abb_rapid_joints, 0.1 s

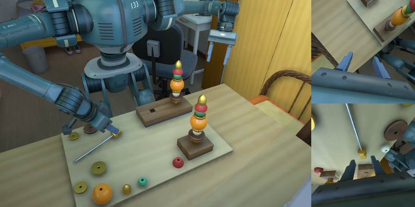R joints 102 53 -125 109 -57 49 106, 385 -155 857, -17 50 -85, -95 -32 0, 46. L joints 117 110 -107 133 -80 80 -26, 306 357 969, 27 -32 -91, -77 -64 0, 60. Torso joints 363. Base. Camera 958 -255 1404, -71 34 -62, 44 90 0
T_ROB_R: MoveAbsJ [102.0,53.0,-125.3,109.4,-57.0,48.7,105.9], vmax, fine, tool0;
T_ROB_R: g_MoveTo 46.0;
T_ROB_L: MoveAbsJ [117.1,110.0,-106.9,133.0,-79.8,80.0,-25.6], vmax, fine, tool0;
T_ROB_L: g_MoveTo 60.1;
Set_torso [362.6];
Set_base [0.0,0.0,0.0];

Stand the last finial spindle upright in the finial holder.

T_ROB_R: MoveAbsJ [100.5,52.5,-125.6,108.9,-57.6,47.4,105.5], vmax, fine, tool0;
